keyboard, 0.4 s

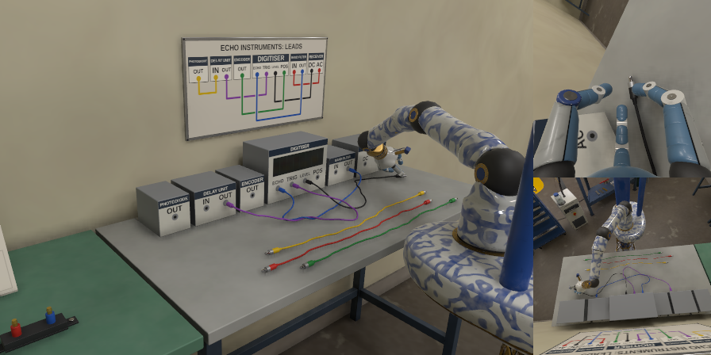R 529 533 1693, 63 56 53, -42 83 -37, 34, tips 0 -25 146, 22 13 146, -22 12 146. Base. Camera 1435, 1 33 95, 100 -2 0

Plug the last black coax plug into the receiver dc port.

> d5 f5 w6
